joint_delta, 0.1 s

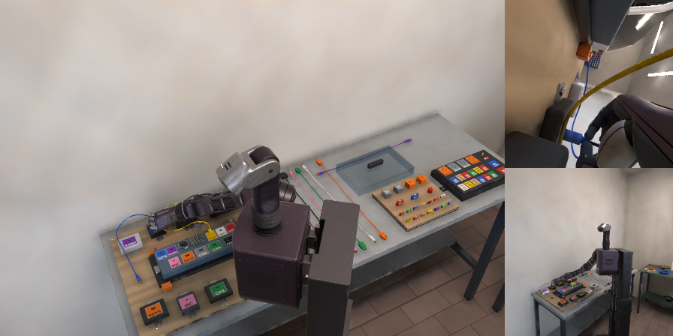R joints 17 47 -33 71 -14 16 -5, 579 -324 60, 88 -24 -41, 33 93 16, 0, tips 13 30 91, 16 44 91, 6 37 55, -8 35 49, -18 34 45. Torso joints 771. Base. Camera -143 692 1311, 23 -72 -65, -97 -25 -6

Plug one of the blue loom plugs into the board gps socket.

R501501497501500498502506t501496500i499510501m499499506r500499504l501499504
